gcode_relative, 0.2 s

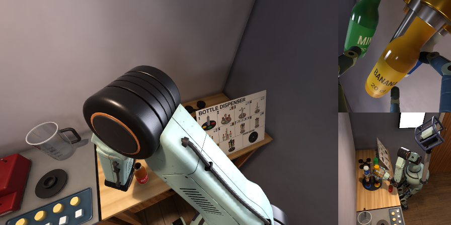R 442 117 286, 78 -60 17, 61 79 -2, 100, tips 0 -70 146, 45 27 147, -45 27 147. Base. Camera 45 179 712, 63 -26 -73, -39 -92 0

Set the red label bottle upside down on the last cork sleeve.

G91 G1 X0.0 Y0.0 Z0.0 A0.0 B0.0 C0.0 S92.6
M100 (thumb) 0.0 1.5 -0.1
